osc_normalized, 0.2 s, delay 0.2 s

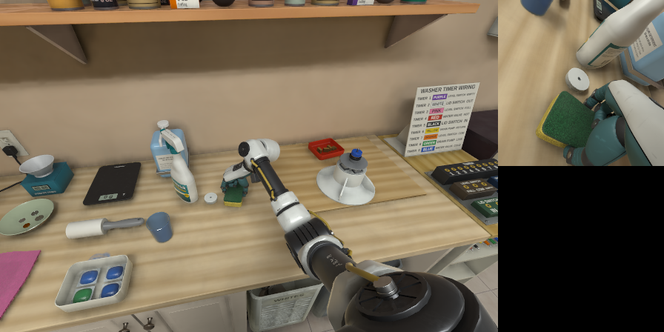R 559 -338 923, 0 -1 -100, 69 73 0, 32, tips 15 15 124, 15 80 125, 7 44 68, -10 40 61, -21 40 55. Base. Head -35 40. Camera 64 -54 1537, 62 -44 -65, -57 -82 0

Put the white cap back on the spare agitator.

[0.004, -0.007, -0.008, 0.001, 0.000, 0.198, 0.63, 0.000, 0.000, 0.000, 0.000, 0.000, 0.000, 0.000, 0.000, 0.017, 0.002, -0.002, 0.009, -0.001, 0.001, 0.006, 0.000, 0.000, 0.000, 0.000, 0.000]
